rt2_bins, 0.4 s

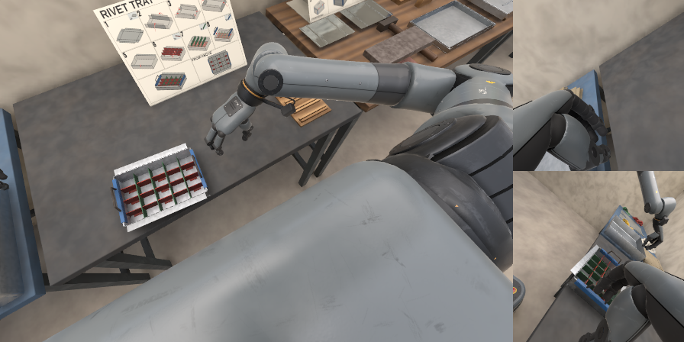R 410 -133 950, 3 5 -100, 1 100 5, 62, tips 17 8 124, 27 86 125, 6 87 125, -13 40 66. L 597 414 949, 0 0 -100, -96 -28 0, 12, tips 16 -32 123, 25 -61 125, 6 -61 125, -13 -40 67. Base. Camera 102 -30 1457, 36 -21 -91, -50 -87 0

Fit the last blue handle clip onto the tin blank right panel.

1 128 128 128 128 128 128 89 128 128 128 128 128 128 128 128 128 128 128 128 128 128 128 128 128 128 222 128 128 128 128 128 128 128 128 128 128 128 128 128 128 128
